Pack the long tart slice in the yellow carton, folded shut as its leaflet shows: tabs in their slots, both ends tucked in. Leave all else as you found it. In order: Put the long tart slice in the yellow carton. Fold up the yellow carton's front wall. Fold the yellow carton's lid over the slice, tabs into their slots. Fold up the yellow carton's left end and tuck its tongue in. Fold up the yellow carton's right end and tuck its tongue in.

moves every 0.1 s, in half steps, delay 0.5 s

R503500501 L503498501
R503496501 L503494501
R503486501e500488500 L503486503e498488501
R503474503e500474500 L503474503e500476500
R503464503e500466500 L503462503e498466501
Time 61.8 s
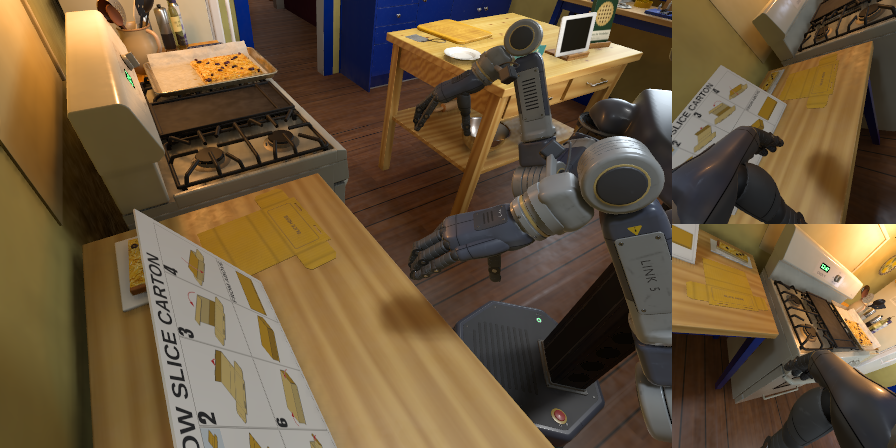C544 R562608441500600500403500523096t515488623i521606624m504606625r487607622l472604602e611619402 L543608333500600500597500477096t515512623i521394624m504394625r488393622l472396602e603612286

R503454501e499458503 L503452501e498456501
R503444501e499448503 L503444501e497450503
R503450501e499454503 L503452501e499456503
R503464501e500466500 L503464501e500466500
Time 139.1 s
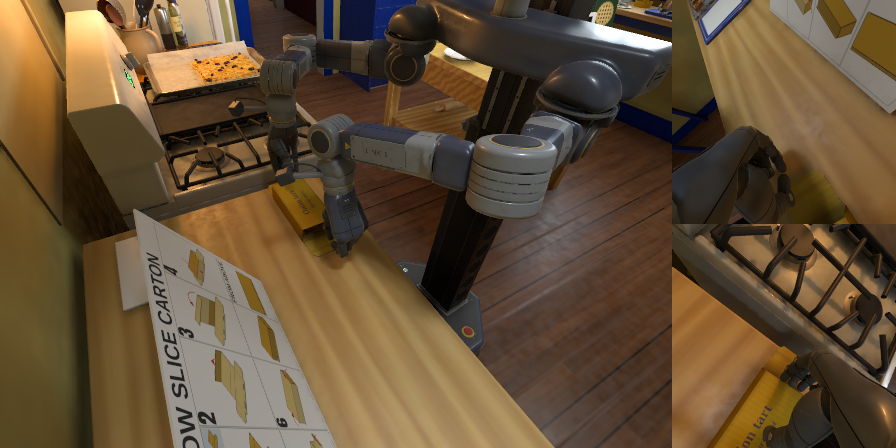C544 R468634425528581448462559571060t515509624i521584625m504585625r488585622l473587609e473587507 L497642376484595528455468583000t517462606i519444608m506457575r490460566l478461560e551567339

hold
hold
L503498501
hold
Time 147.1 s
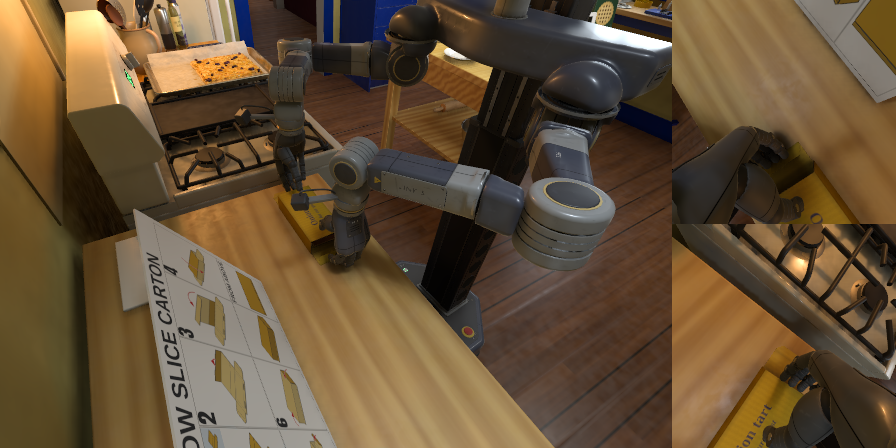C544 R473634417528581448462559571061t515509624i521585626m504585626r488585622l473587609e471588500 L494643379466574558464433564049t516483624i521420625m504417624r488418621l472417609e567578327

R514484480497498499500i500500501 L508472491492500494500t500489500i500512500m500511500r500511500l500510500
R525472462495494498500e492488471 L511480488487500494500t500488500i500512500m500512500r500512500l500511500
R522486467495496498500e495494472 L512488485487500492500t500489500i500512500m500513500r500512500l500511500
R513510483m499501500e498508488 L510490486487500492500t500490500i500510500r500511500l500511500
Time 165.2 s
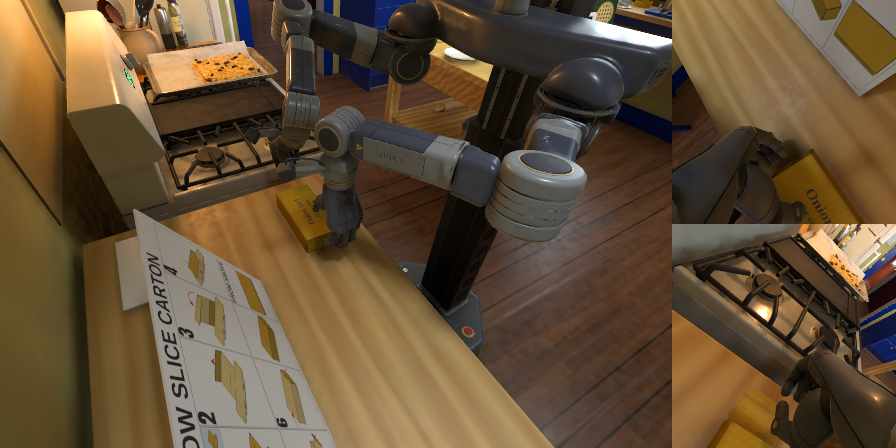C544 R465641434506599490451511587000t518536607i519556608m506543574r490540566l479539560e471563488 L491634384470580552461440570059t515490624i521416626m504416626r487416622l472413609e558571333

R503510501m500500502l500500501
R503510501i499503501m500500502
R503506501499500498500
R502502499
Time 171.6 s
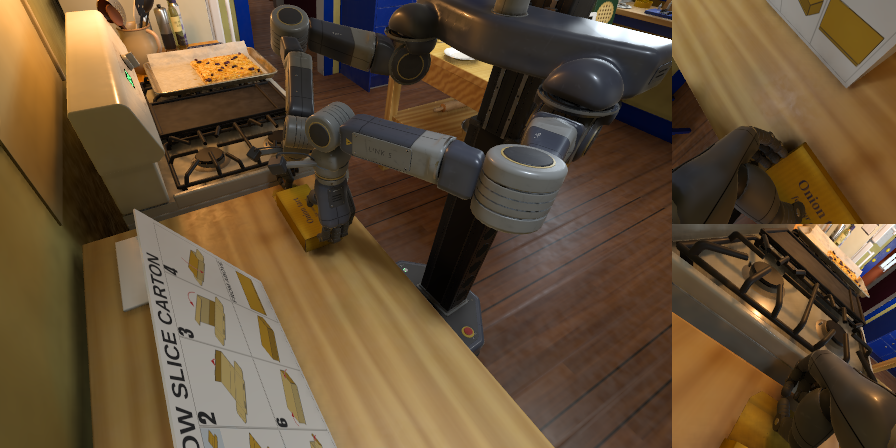C544 R463653438502600496454505589000t517538606i519556608m506543574r490540566l479539560e469569484 L488634388472580553463440571060t515491624i521416625m504415625r487415622l472413609e554570336

R507500496471500484500t500497502
R507498496466500482500i500499502 Lm500501500
R507498496466498480500t500499501
R507500496466498482500t500501500i500498501e513514563
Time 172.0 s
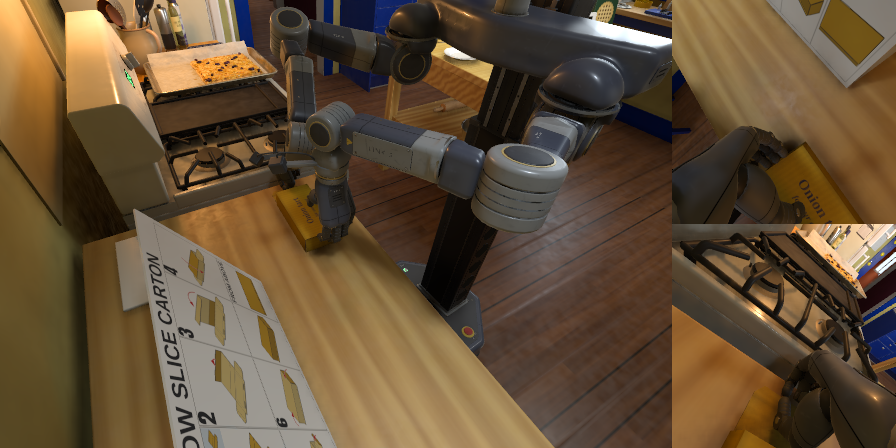C544 R464653436502600496454505589000t517539605i519556607m506543574r490540566l479539560e469569483 L488634388472580553463440571060t515491624i521416625m504415625r487415622l472413609e554570336

R508500493469498483500t500501499 Lm500502500
R511500488471500484500i500498500 Li500501501
R510500486476500487500
R513500483484498491500i500497500
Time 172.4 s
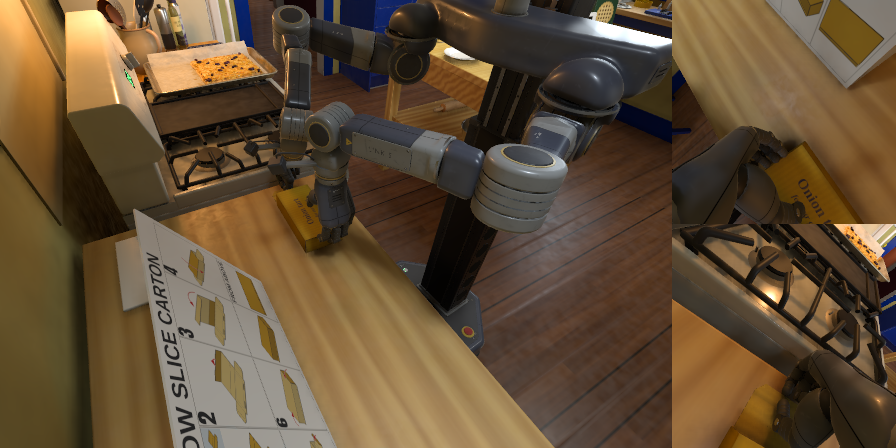C544 R465652435512596476456527586000t517537607i518558609m506543574r490540566l479539560e471571498 L488634388472580553463441571061t515491624i521415625m504415625r487415622l472413609e554570336

R514500480i500497500 Li500503500m500503500
R516500478 Li500504500m500504500
R516500478 Li500505500m500505500
R514502480 Li500506500m501506500
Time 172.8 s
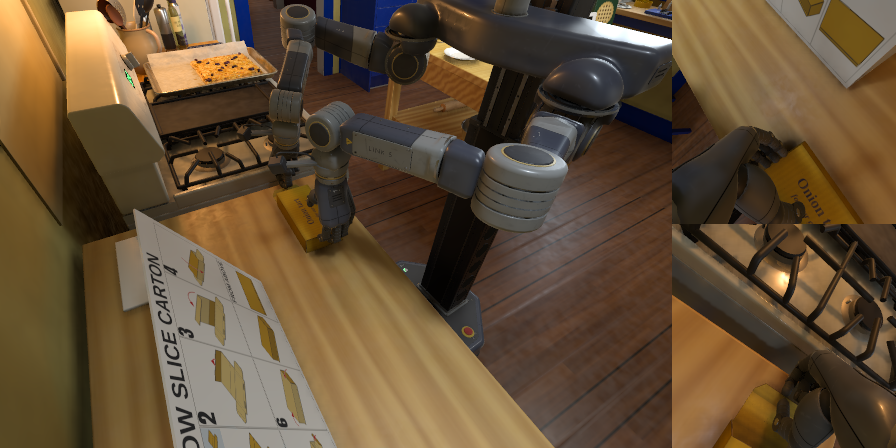C544 R465650434521588457460548578000t517538606i518557609m506543574r490540566l479539560e474573509 L488634388472581552463441571062t515491624i521414625m504414625r487415622l472413609e554570336

R510502486
R503488497i499504504 Li500505500
R499466504i499504503
R502440506e507466508
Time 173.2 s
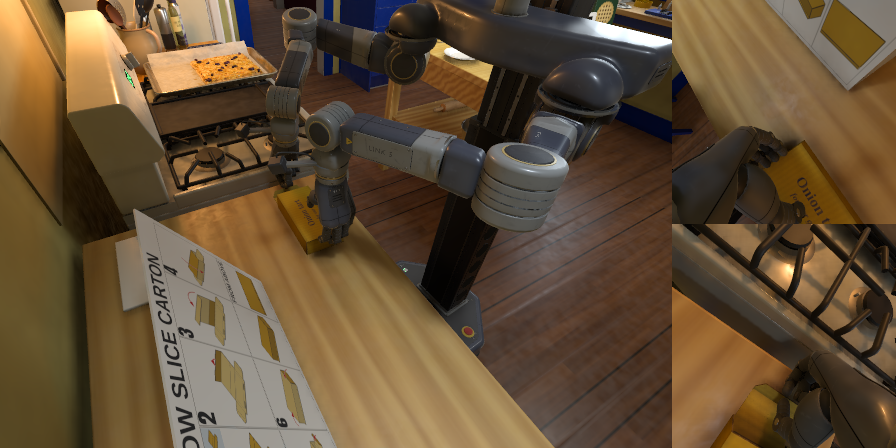C544 R467649432524586454461552576000t517538606i519554606m506543574r490540566l479539560e474574509 L488634387473581552462441572063t515491624i521413626m504413625r487415622l472413609e554570336

R503428503i499502500e508458504 Li500499500m499499500
R502450499i500500499 Li500497500m499497500
hold
R502498499i500500499
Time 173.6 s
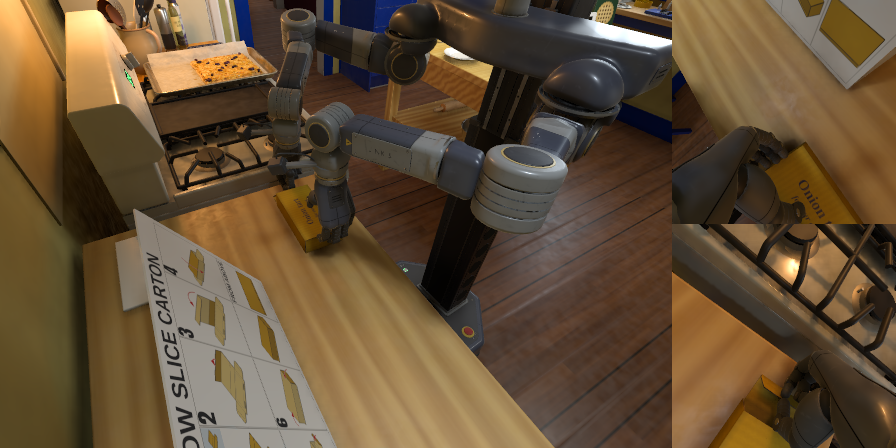C544 R467647430524585453461553576000t517538606i519554608m506543574r490540566l479539560e474573509 L487634388472580553463441571058t515491624i521418626m505418625r487415622l472413609e554570336

hold
hold
Rt500497505i499505506m500500504r500500501
Rt500483515i497520516m499502520r500498512l501499504
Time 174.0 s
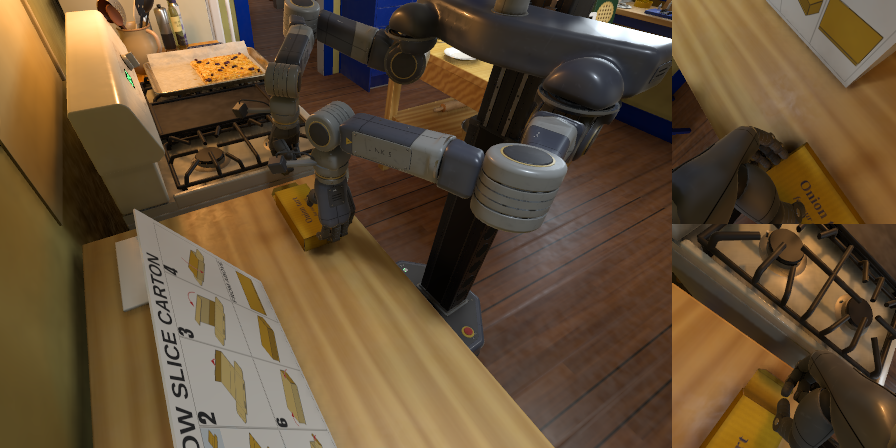C544 R468636430524585453461553575000t517538606i518556609m506543574r490540566l479539560e475567509 L488634388472580553463440571059t515491624i521417626m504417625r487415622l472413609e554570336

Rt501464518i498537517m498522542r498512540l501500525
Rt500458512i501541509m496555545r496546554l497523546
Ri503526501m498553530r496564541l492557540
Rt497483498i505514498m500538509r499549517l492560520
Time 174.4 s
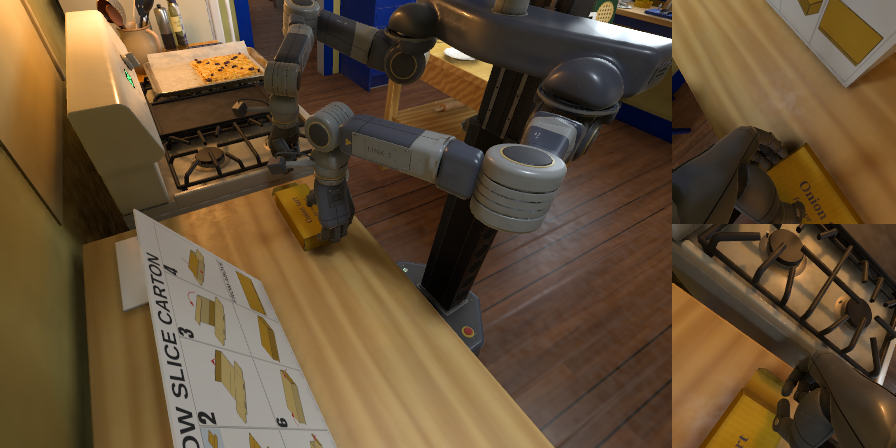C544 R468636430525585453461553575000t517537607i518557609m506543575r490540566l479539560e475567510 L487634388472580553463440571060t515491624i521416626m504416625r487415622l472413609e554570336

Rt498493498m501519500r501529500l495543498
Rt498496499r501512498l500516495
Rl500508496
hold
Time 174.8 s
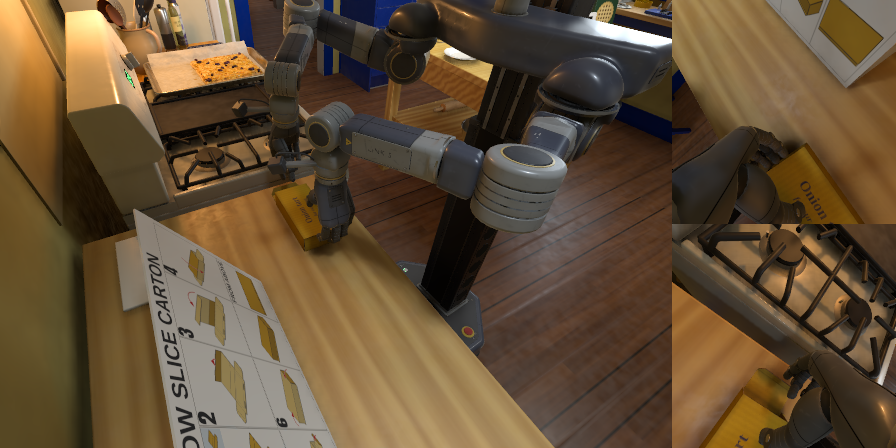C544 R467636430525585453461553575084t518495625i518600625m503587625r487577622l476559606e475567510 L487634388472580553463440571060t515491624i521416626m504416625r487415622l472413609e554570336

Rt500509501i500496501m500495500r500496500l500497501
R498498501496500499500t500511501i500489501m500488500r500488500l501492504 L501500502
R495498504490500497500t500511503i500493502m500494501r500491500l501494503 L497500503
R493498504490500495500t500503500i500497500m500498500r500498500l500503499 L499498503498502501500
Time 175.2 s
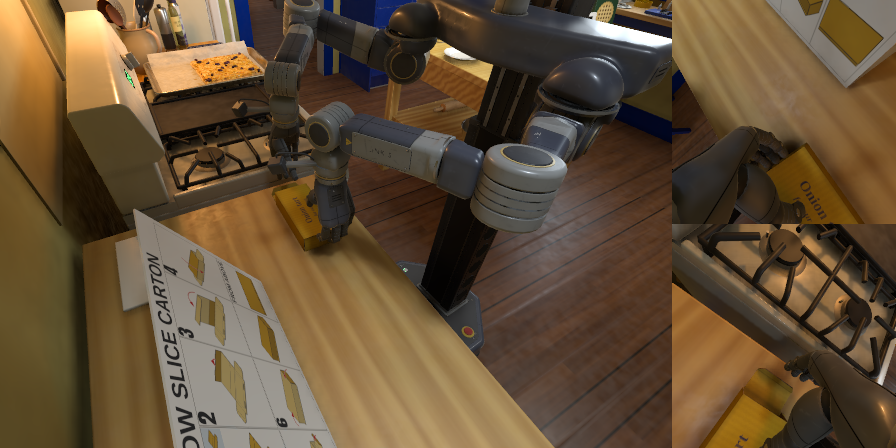C544 R468636430525585453461553575096t515488623i521606624m504606625r487606622l472602604e475567510 L487634388472580553463440571060t515491624i521416626m504416625r487415622l472413609e554570336

R493498504489500493500t500504500i500499500m500499500r500498500l500499501
R495502504489500493500t501519500i500491501m500494500l500498501 L503498501500500500500
R497504503490502495500t500499499i500499499m500497500l500499500
R498508501490500497500t500506500i500496500m500497500l500498501
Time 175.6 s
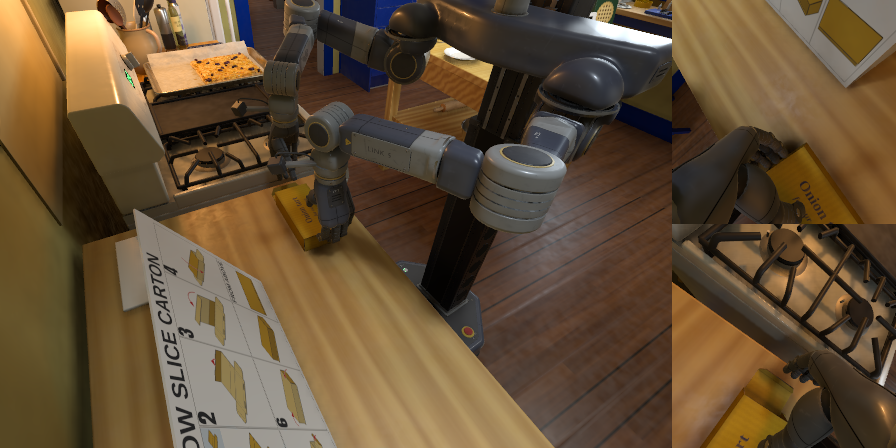C544 R467636430526583450462556573084t515498625i521597626m504597625r487597621l472597606e476568512 L487634388472580553463440571060t515491624i521416626m504416625r487415622l472413609e553570336

R501512502493500498500t499490499i500502499m500500499
R501514502497500497500l500497501
R502512499497500499500t500496499i500499499m500498500r500497500l500499500
R506508494t500505500i500499500l500498501
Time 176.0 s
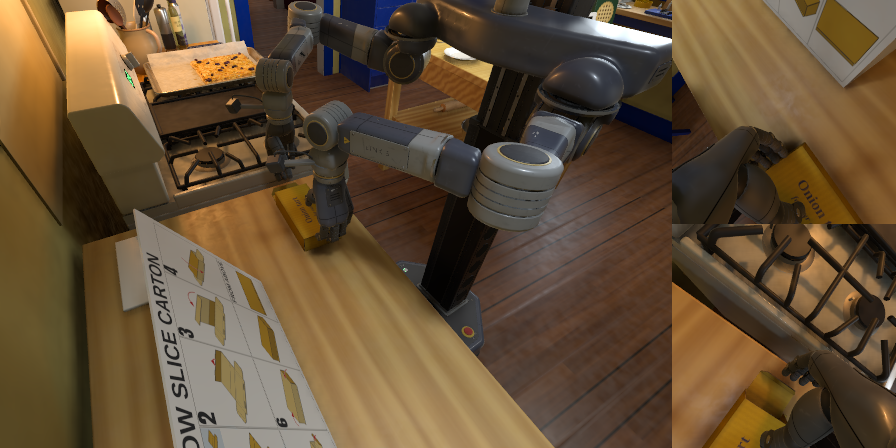C544 R465636431529577444465563569069t516509626i521592626m504594626r487595621l472597606e477572516 L487634388473581553463441572060t515491624i521416626m504416625r487415622l472413609e553570337

R509506489t500502500i500498500m500496501r500497500l500497502
R509502489500500500500t500507500i500495500m500497500r500497500
R509498489t501515500i500490500m500495500r500495500l501495502
R509498489t500501500i500499500m500499500
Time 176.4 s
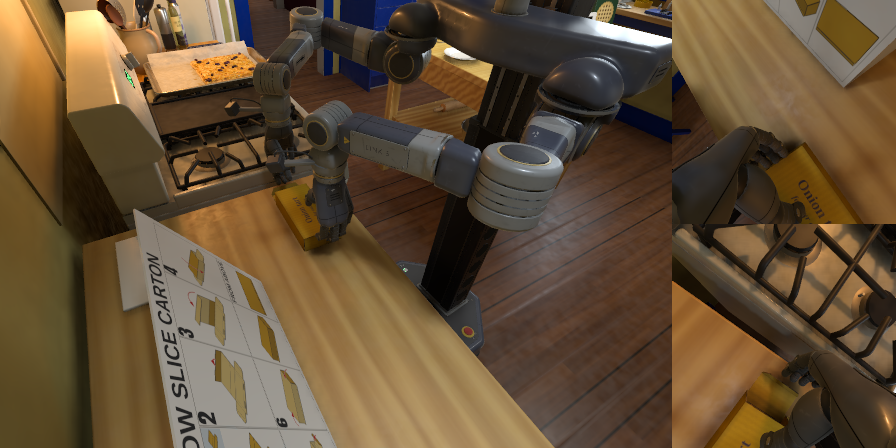C544 R465639431531574441466567566078t515501625i521593625m504594625r488595621l472595607e478575518 L487634389473581553463441572060t515491624i521416626m504416625r487415622l472413609e553570337

R509500489t500504500i500498500m500499500r500495500l500496501
R509506489t500498500i500501500
R509512489t500505500i500494500m500495500r500494500l500494500e494500489
R508516491r500495500
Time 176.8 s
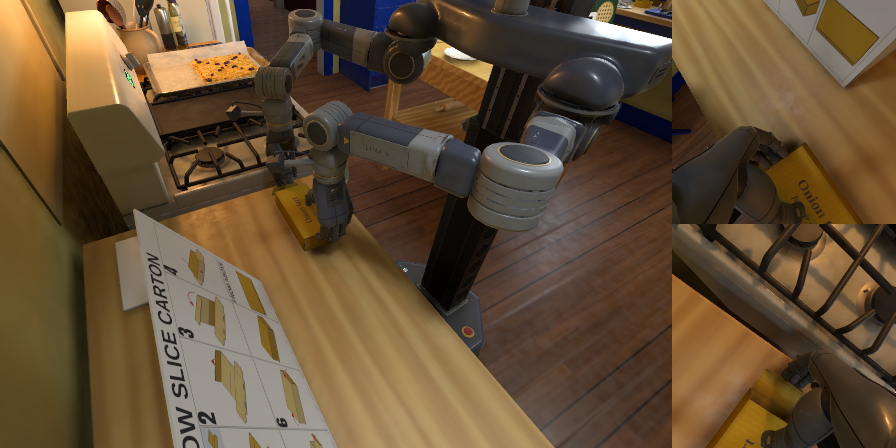C544 R466640429530574441466567566065t515509625i521588625m504589625r488590621l472591608e477576517 L487634389473581553463441572060t515491624i521416626m504416625r487415622l472413609e553570337

R506518494t500506499i500494500m500495500r500498500l500499500
R505514496t500507499i500494500m500495500
R505510496t500496500i500501501m500499501 Li500502499m501502500
Ri500503500
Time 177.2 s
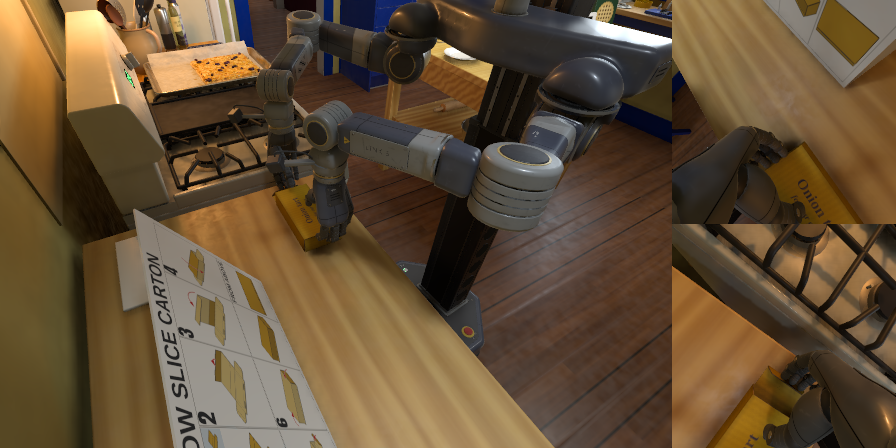C544 R467641427530575441466566566061t515512625i521587625m504588625r488585621l472586610e476576514 L487634388473581552463441572061t515491624i521415626m504415625r487415622l472413609e553570337

R505502496t500495500i500503500m500500501r500498500l500498500
R504488499502500499500i500504500m500500501 Li500502500
R501474504505500502500t500504500i500497501m500496501r500496500l500498500 L499498504
R497474510510500505500t500512500i500488500m500488500r500489500l500491500 L491484522505500502500m500502500
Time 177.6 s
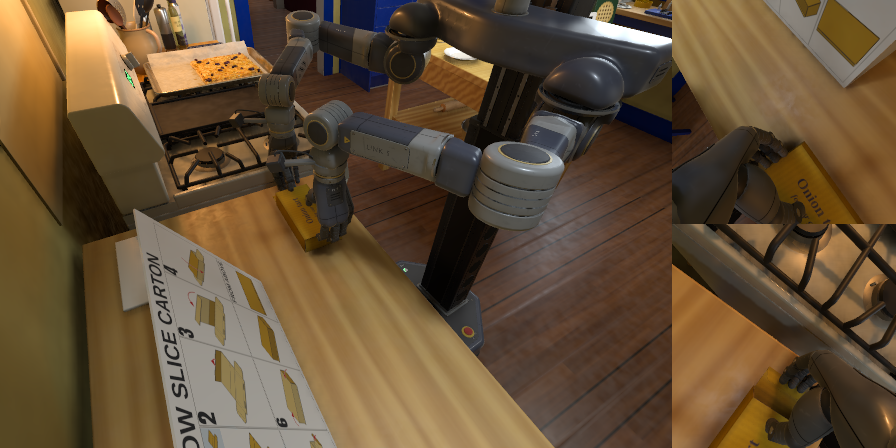C544 R467643427530575441466566567046t515518624i521578625m504580624r488583621l472585610e476577514 L487634388473581552463441572061t515491624i521415625m504415625r487415622l472413609e553570337

R496482514513500506500t500512500i500488500m500488500r500488500l500490500 L485472537506500504500i500499501
R494486515513500508500t500511500i500487500m500487500r500488500l500490499 L487488530503500503500m499501500
R494488515515500507500t500510500i500495500m500494500r500489500l500490499 L493510517m499499500
R496490512515500507500t500508500i500494500m500494500r500495500l500493500 L500522506
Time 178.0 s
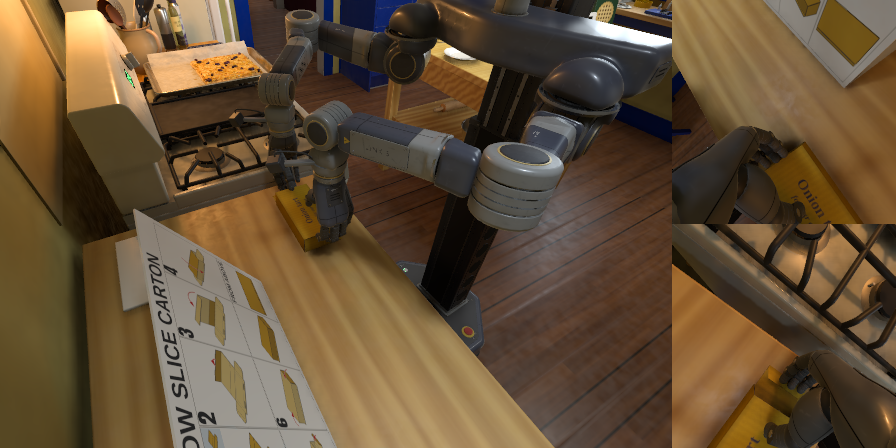C544 R467641427529577443465564568052t515513624i521581625m504580626r488581621l472583610e476575513 L487634389473581553463441572060t515491624i521417625m505416625r487415622l472413609e553570337

R497494510513500508500t500503500i500496500r500496500l500495500 L503522501
R499498509515500507500i500498500m500499500l500496500e493494479 L503516501
R498500505516500509500t500508498i500494499m500496499 L501514504i500495500m500496501
R497504503515500507500t500502500i500499500m500499500r500499500 Li500493500m500495501
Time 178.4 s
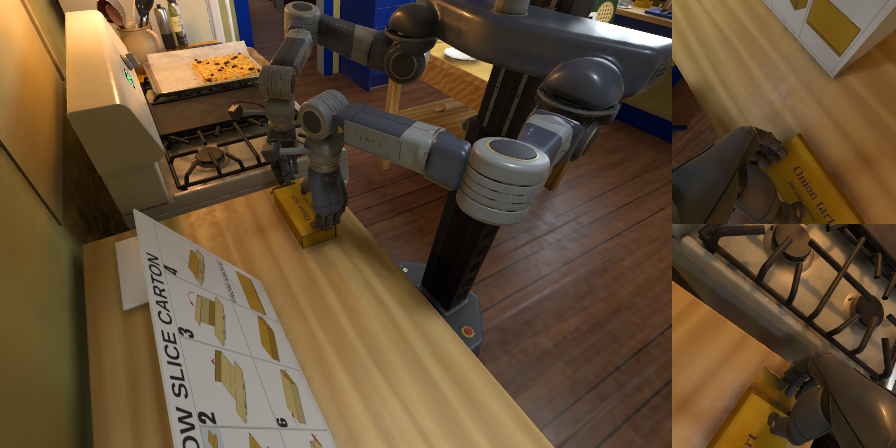C544 R465638430525584452462555575024t515527624i521566626m504565626r488566622l472571609e475570510 L483632395471579555464438570060t515491624i521415626m504417625r487415622l472413609e550571340

R499506503515500507500t500506498i500496499m500497499 Li500492500m500494501r500499500
R500508500515500507500t500497501i500502500m500501500 Li500491500m500493501
R502510499515500507500i500501500 Li500490500m501492501
R502510499513500508500 Li500489500m501491501r500499500
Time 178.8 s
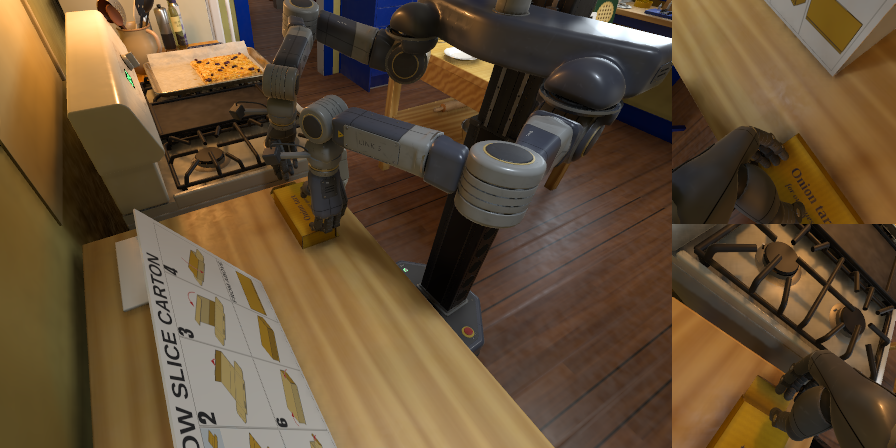C544 R464637433520590461459543580016t515531624i521562625m504562626r488562622l472564609e474567506 L484634395471579554464439570055t515491624i521421625m504420625r487416622l472413609e549572340

R502508499513500508500
R500504500508500506500 Li500488500m501490502
Li500488500
Li500487500m500490502
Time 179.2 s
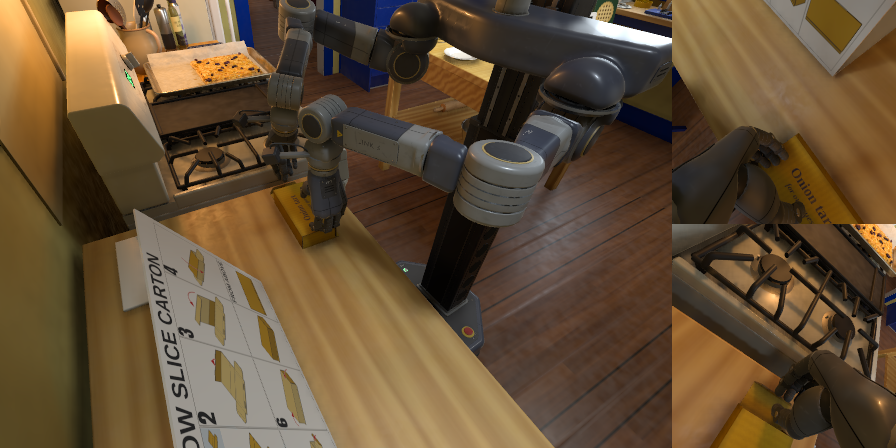C544 R464639433514595472457531585013t515533624i521561625m504561625r488562622l472564609e472566499 L483634395471579554464439571056t515491624i521420625m504419624r487415622l472413609e549572340

R502500499 Li500487500m500490502
R500502500 Li500487500m500489502
R498514505504500501500 Li500486500
R493526511508500504500t500501500r500498500l500498500
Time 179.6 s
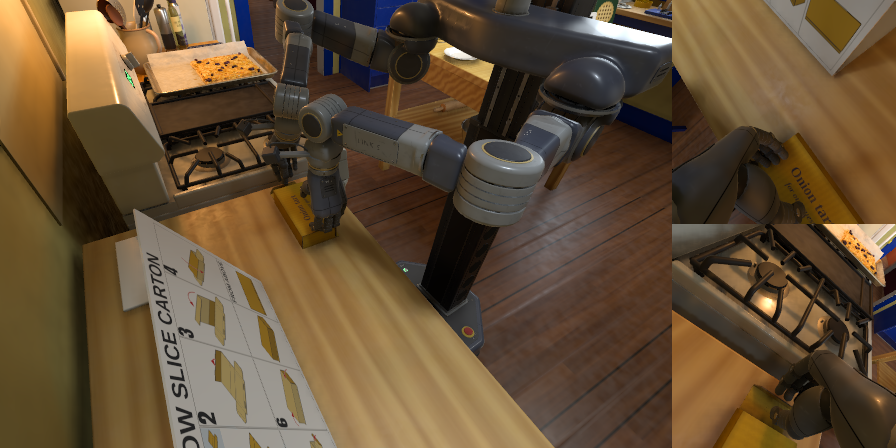C544 R464641434511597478456524586014t515532624i521561625m504562625r488562622l472564609e471565495 L483633395471579554464439571057t515491624i521419625m504418625r487415622l472413609e549572340

R494528508508500504500t500507498i500497499m500498499 Li500486499m500489501
R499524503508500504500t500504500i500497500m500497500r500497500l500497500e497506478 Li500485499
R500520500508500506500t500504500i500496500m500495500r500495500l501495500
R501514497508500504500t500502501i500497501r500495500 Lm501489501
R502508495505500502500t500504500i500496500m500495500r500495500l500495500 Li500485499
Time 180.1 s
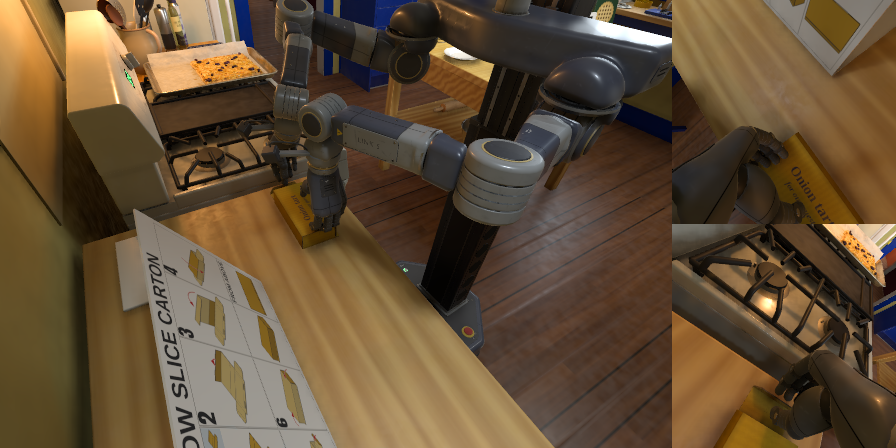C544 R463643435510598480455522587014t515532625i521561625m504562625r488562622l472564609e471567494 L483633395471579554465439571058t515491624i521418626m504417625r487415622l472413609e549571340

R506506492t500499500i500496500m500495500r500495500l500495500 Li500484499
R506506492i500495500m500495500r500496500
R506506492t500502499i500499500m500500499r500499500l500496500
R506502492t501517494i499494497m500498498r500497499
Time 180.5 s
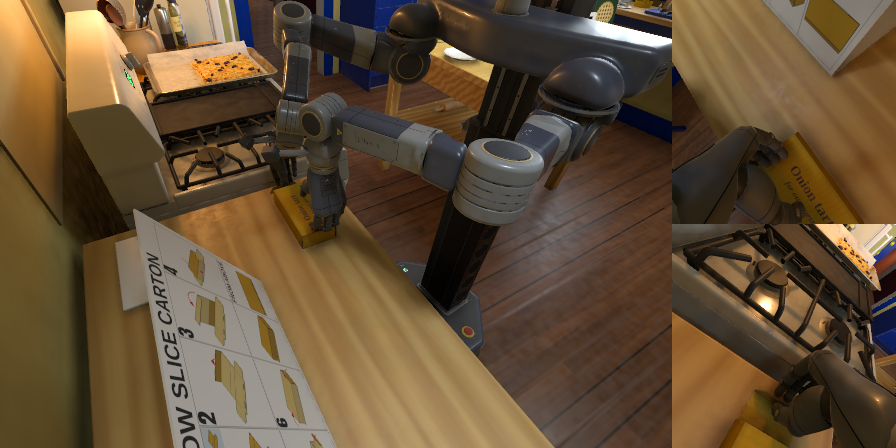C544 R462648436507599486455515588006t515536624i521557625m504558625r488557622l472559609e470568490 L483633395471579554465439571059t515491624i521417625m504416625r487415622l472413609e549571340

R506496492t503531486i499487493m500494496r501496498
R504492494497500497500t505535482i499482490m501490495r501494497 Li500484498
R503488497490500495500t504532483i499481491r501493497
R503486497482500489500i499481490 Li500483498
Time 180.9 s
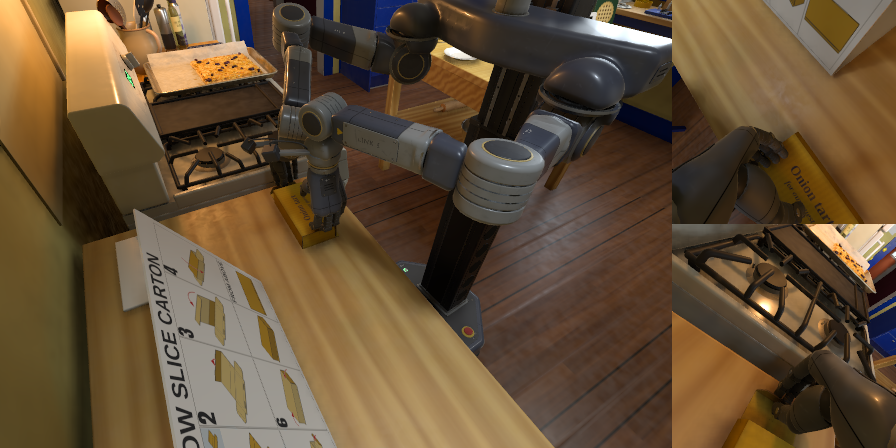C544 R463648435505599488455513588001t515536624i521553626m504553625r488552622l472554609e470568488 L483633395471579554465439571059t515491624i521417626m504416625r487415622l472413609e549571340

R502486495474500486500t503524488i500485493m500492496r501494497
R504490494469500483500t501508497i500495498m500497499r501498499e511506564
R504490492466500482500t500499500i499501500m500501500r500501500l500501500
R505490490466500482500t500498500i499502500m500502500r500502500l500502500
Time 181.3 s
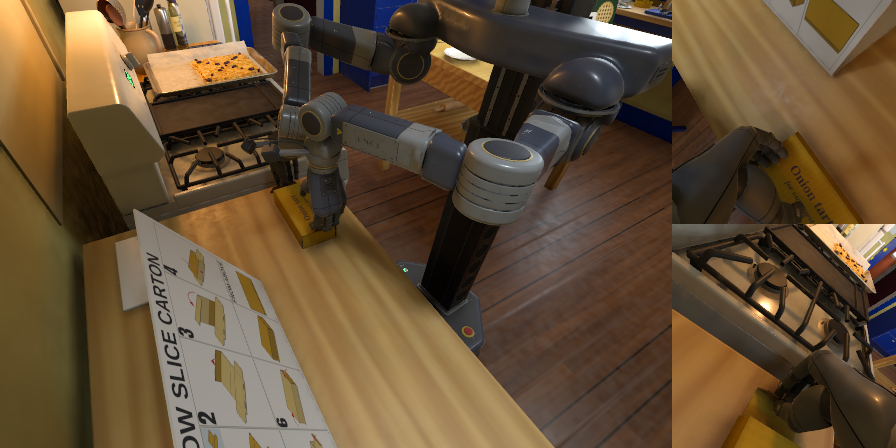C544 R463647434507599487455515588000t515542623i520553625m504554625r488553622l472552609e470568490 L483633395471579554465439571060t515491624i521417625m504416625r487415622l472413609e549571340

R505492490466500482500t500501500i500499500m500499500r500500499l500501500
R508494491466500482500t500500499i500500499m499500500r500501500l500502500
R507494489464500483500t500497499i500503499m500503499r500504500l500505500
R509494489464500483500t500491499i500509499m500509499r500509500l500511500 Lm500492502
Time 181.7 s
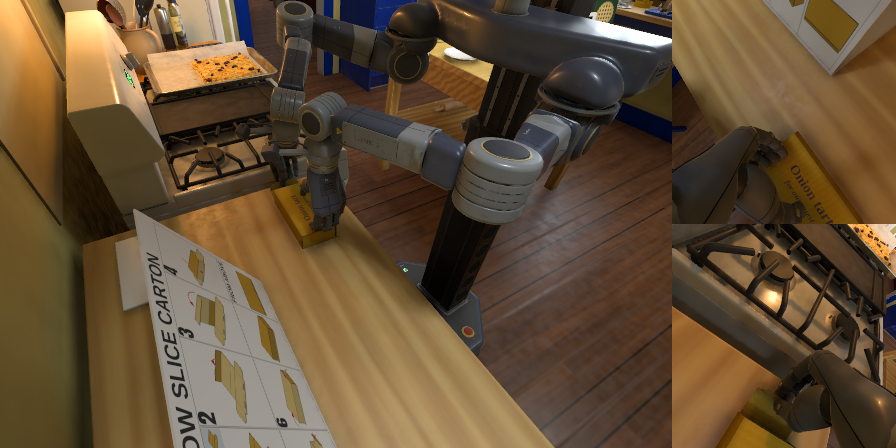C544 R463644434517593468457536583000t515542623i520555625m505555625r488554622l472552609e472569504 L483633396471579554465439571061t515491624i521416625m504415625r487415622l472413609e549571340

R507494489466500482500t500489500i501511500m500510500r500511499e524538545
R504496492469500483500t500492501i501510501m499510501r500507500l500508500 Le503504497
R502498495472500486500t500497501i501506501m499506501l501505500 Li500484499
R501498497480500492500i501501501
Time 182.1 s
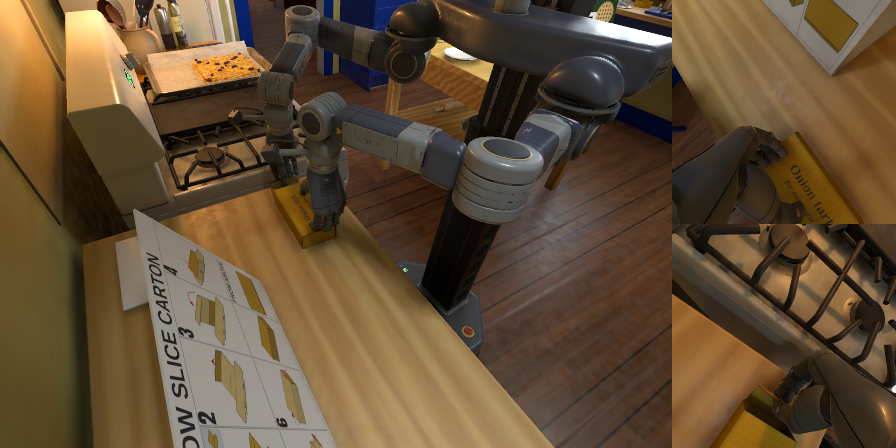C544 R464642433528580447464560571004t515538624i520557625m504557625r487555622l472554609e477577517 L483633396471579554465439571061t515491624i521416625m504415625r487415622l472413609e549571340

R500500500490500495500i500497500m500499501r500499500
R494498508495500498500i500495500m500497500l500501500
R489498518497500499500t500504500l500496500 Lm500492501
R488504525500500500500i500501500m500495500
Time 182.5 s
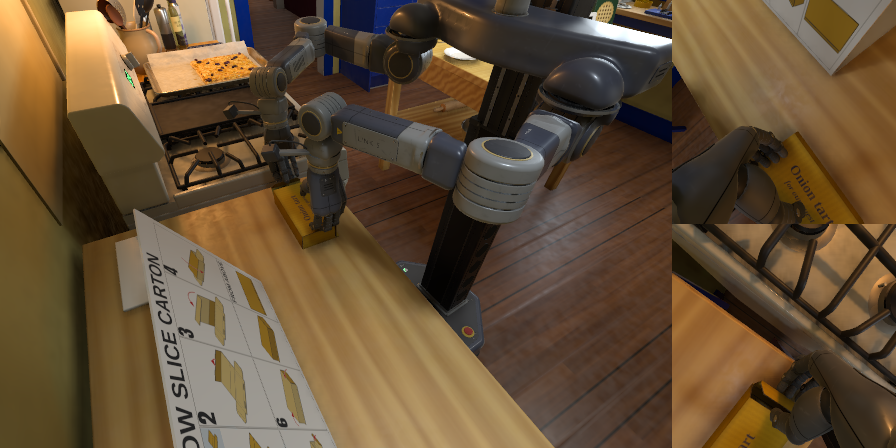C544 R465640431537561429472580554025t515528624i521568625m504568625r487566621l472565609e482585525 L483633395471579554465439571060t515491624i521416625m504415625r487415622l472413609e549570340

R487510530503500501500t500504500i500502500m500495500l500497500
R488512525505500502500t500503499i500497499m500499500r500499500
R489510518t501507498i500492499m500499499 Li500483499
R495506510503500501500t500500501i500495500m500498500r500496500
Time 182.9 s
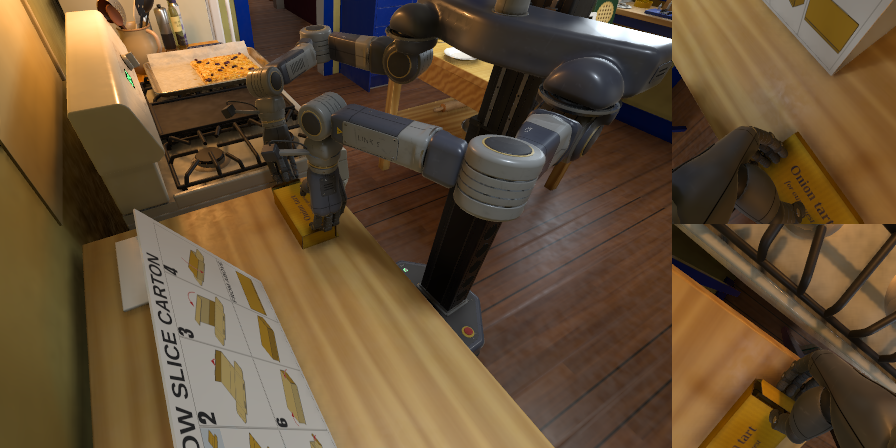C544 R464640432539554425475584548024t515528624i521567626m504568625r487566622l473567609e485588528 L483633395471579554465439571060t515491624i521416625m504416626r487415622l472413609e549570341

Rt500498501i500497500 Li500483498
Rt501509497i500496499m501497499 Lm500492500
Rt500499500i500499500m500499500
R501498497
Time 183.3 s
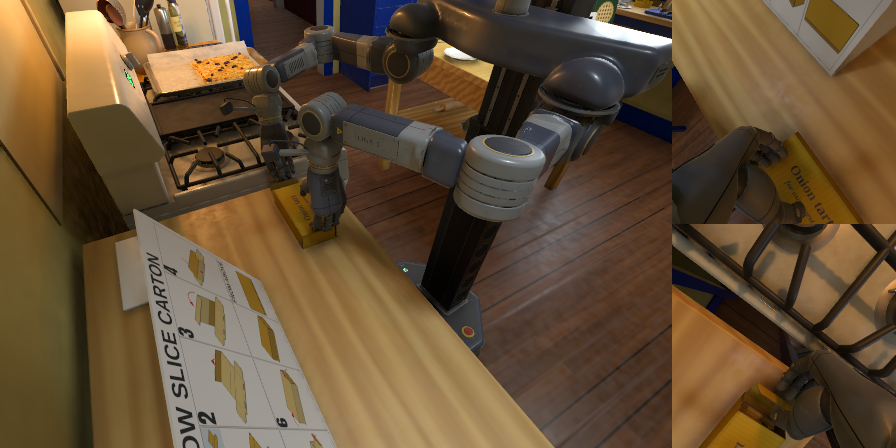C544 R461642438538555426474583549016t515533624i521565625m504564625r487565622l473563609e487589531 L483633395471579554465439571060t515491624i521416625m504415626r487415622l472413609e549570341

Rm500500501
R501500496
R501500496
Li500483499
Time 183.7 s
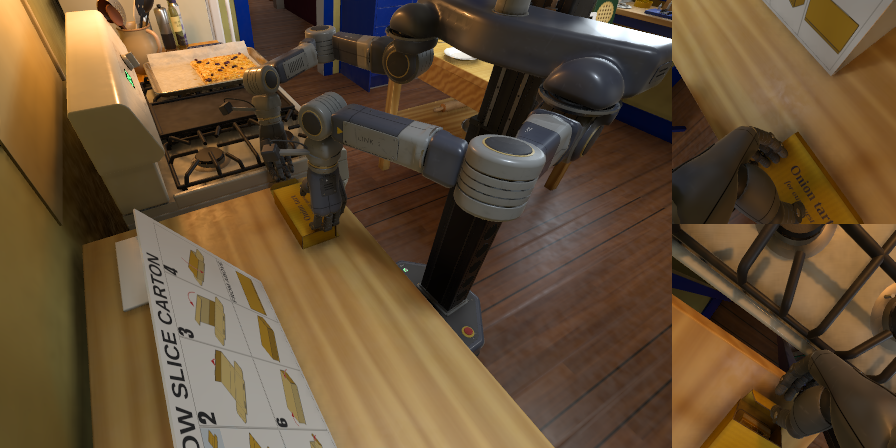C544 R461642439538556426474583550007t516538623i521559624m504561624r487561622l473563609e487589531 L483633395471579554465439571060t515491624i521416625m504415625r487415622l472413609e549570341

Lm501493501
hold
Li500482498
R499504498
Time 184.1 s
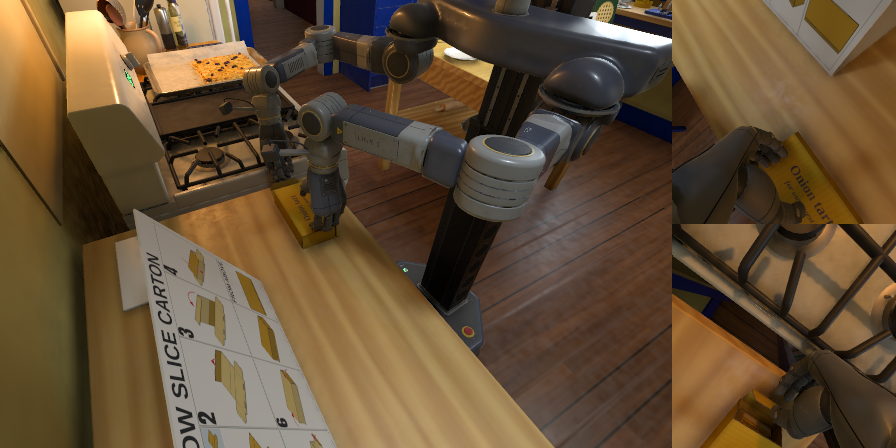C544 R461642439538556426474583550012t515533624i521560625m504561625r487561622l473563609e487589531 L483633395471579554465439571060t515491624i521416625m504415625r487415622l472413609e549570341

R501514497503500501500
R504516494
R506510487
R507506485 Li501482498
R509504482497500499500
R509502482495500498500m500503501e496500495 Lm500494501
R511500482e496500495
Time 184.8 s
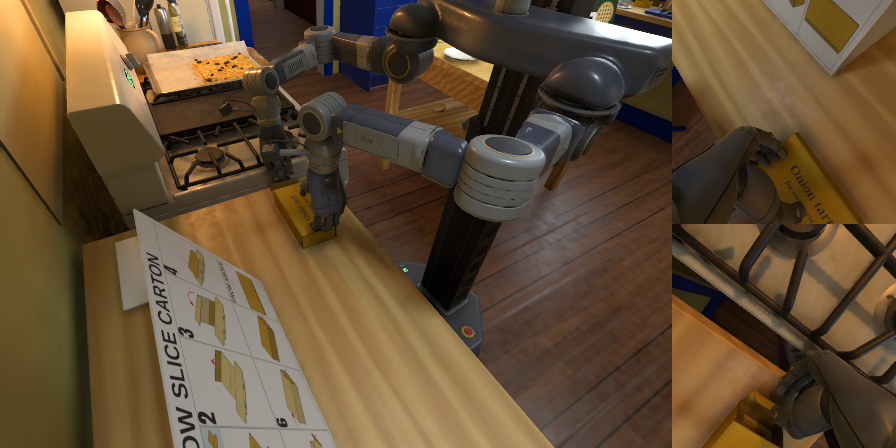C544 R461644438538557427474582550012t515533624i521560625m504561625r487561622l473563609e487590530 L483633395471579554465439571060t515491624i521416626m504415625r487415622l472413609e549570341

R509500484495500498500t500503500m500502501r500497500l500497500
R509502484494500496500t501514496i500494498m500498499
R508502487492500496500t503526490i499487496m500494498
R507500485492500496500t503526488i499487495m500494497r500496500l500496500
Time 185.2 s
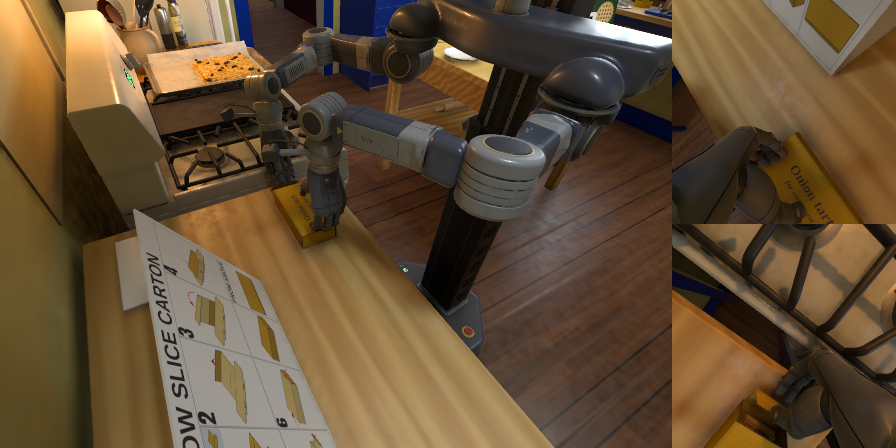C544 R462645436538556426474583550011t515533624i521560625m504558624r487561622l473563609e486590529 L483633395471579554465439571060t515491624i521416626m504415625r487415622l472413609e549570341

R507498485489500493500t502520490i499489495m500493497 Li500481498m500495501
R509498484485500493500t502517492i500488495m500493497r500496500l500496500
R509500484484500491500t502515493i500490496m500493498r501496498 Li500481497
R509500484484500491500t502515493i500492497m500496499r501497499
